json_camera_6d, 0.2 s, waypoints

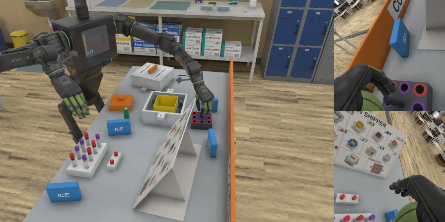R -347 -13 1030, 2 82 57, 77 36 -53, 96, tips 15 -12 123, 21 106 124, 4 106 125, -13 107 122, -28 104 102. L 182 -1 1378, 2 82 57, -56 -46 69, 30, tips 15 -24 124, 23 -69 126, 6 -69 125, -10 -41 66, -21 -40 60. Base. Camera 865, -1 -82 -57
{"right": {"position": [-0.347, -0.013, 1.030], "rotation": [0.642, -0.447, 0.623, 0.767, 0.356, -0.534], "gripper": 0.096, "thumb": [0.015, -0.012, 0.123], "index": [0.021, 0.106, 0.124], "middle": [0.004, 0.106, 0.125], "ring": [-0.013, 0.107, 0.122], "little": [-0.028, 0.104, 0.102]}, "left": {"position": [0.182, -0.001, 1.378], "rotation": [-0.829, 0.328, -0.452, -0.559, -0.464, 0.688], "gripper": 0.030, "thumb": [0.015, -0.024, 0.124], "index": [0.023, -0.069, 0.126], "middle": [0.006, -0.069, 0.125], "ring": [-0.010, -0.041, 0.066], "little": [-0.021, -0.040, 0.060]}, "base": [0.000, 0.000, 0.000]}

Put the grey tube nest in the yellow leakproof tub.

{"right": {"position": [-0.347, -0.013, 1.030], "rotation": [0.641, -0.448, 0.623, 0.767, 0.358, -0.532], "gripper": 0.096, "thumb": [0.015, -0.012, 0.123], "index": [0.021, 0.106, 0.124], "middle": [0.004, 0.106, 0.125], "ring": [-0.013, 0.107, 0.122], "little": [-0.028, 0.104, 0.102]}, "left": {"position": [0.182, 0.008, 1.385], "rotation": [-0.834, 0.322, -0.449, -0.552, -0.466, 0.691], "gripper": 0.018, "thumb": [0.015, -0.031, 0.124], "index": [0.023, -0.061, 0.126], "middle": [0.006, -0.062, 0.126], "ring": [-0.010, -0.041, 0.065], "little": [-0.021, -0.039, 0.059]}, "base": [0.000, 0.000, 0.000]}
